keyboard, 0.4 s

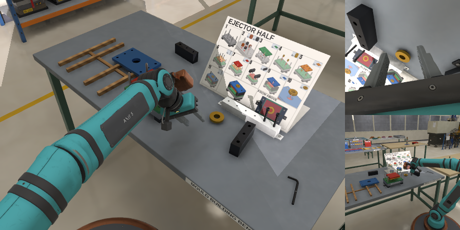R 77 693 702, 55 81 20, -84 52 17, 50. Base. Camera 793, 0 69 72, 100 -1 0

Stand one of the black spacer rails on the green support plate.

> d62 f10 s5 k2 e10 j13
